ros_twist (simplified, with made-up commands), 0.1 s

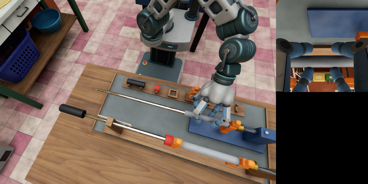R 562 321 122, 57 3 -82, 55 73 41, 55, tips 0 -37 157, 37 0 157, 0 37 157, -37 0 157. Base. Camera 767 156 681, -37 -20 -91, -34 94 -7

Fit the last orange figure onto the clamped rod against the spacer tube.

twist: {linear: {x: -0.044, y: -0.004, z: 0.060}, angular: {x: 0.00, y: 0.00, z: 0.00}}
gripper: {position: 0.059}
thumb: {thumb_x: 0.000, thumb_y: -0.041, thumb_z: 0.000}
index: {index_x: 0.041, index_y: 0.000, index_z: 0.001}
middle: {middle_x: 0.000, middle_y: 0.044, middle_z: -0.001}
ring: {ring_x: -0.041, ring_y: 0.000, ring_z: -0.001}
cmd_vel: {linear: {x: 0.000, y: 0.000}, angular: {z: 0.00}}
